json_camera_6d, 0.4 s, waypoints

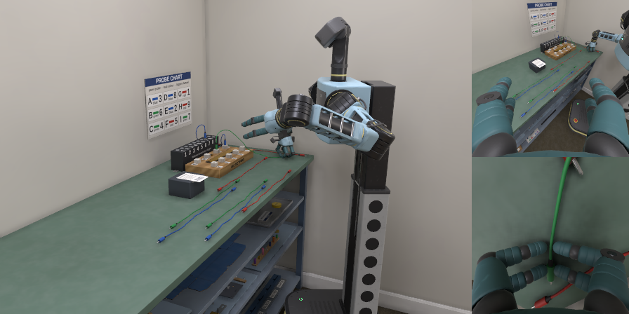R 270 11 2413, 0 96 28, -39 -26 88, 7, tips 19 -12 109, 19 11 108, -19 12 108, -19 -12 108. L 92 -86 1327, -31 14 94, 94 -9 32, 112, tips 19 66 131, 19 -66 131, -19 -66 131, -19 66 131. Base. Camera 685, 0 -96 -28
{"right": {"position": [0.270, 0.011, 2.413], "rotation": [-0.920, 0.113, -0.375, -0.391, -0.260, 0.883], "gripper": 0.007, "thumb": [0.019, -0.012, 0.109], "index": [0.019, 0.011, 0.108], "middle": [-0.019, 0.012, 0.108], "ring": [-0.019, -0.012, 0.108]}, "left": {"position": [0.092, -0.086, 1.327], "rotation": [-0.132, -0.985, 0.108, 0.942, -0.091, 0.322], "gripper": 0.112, "thumb": [0.019, 0.066, 0.131], "index": [0.019, -0.066, 0.131], "middle": [-0.019, -0.066, 0.131], "ring": [-0.019, 0.066, 0.131]}, "base": [0.000, 0.000, 0.000]}

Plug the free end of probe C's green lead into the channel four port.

{"right": {"position": [0.271, 0.015, 2.413], "rotation": [-0.920, 0.112, -0.375, -0.391, -0.261, 0.882], "gripper": 0.003, "thumb": [0.019, -0.008, 0.110], "index": [0.019, 0.007, 0.110], "middle": [-0.019, 0.011, 0.111], "ring": [-0.019, -0.012, 0.109]}, "left": {"position": [0.092, -0.086, 1.327], "rotation": [-0.133, -0.985, 0.108, 0.942, -0.092, 0.321], "gripper": 0.112, "thumb": [0.019, 0.066, 0.131], "index": [0.019, -0.066, 0.131], "middle": [-0.019, -0.066, 0.131], "ring": [-0.019, 0.066, 0.131]}, "base": [0.000, 0.000, 0.000]}
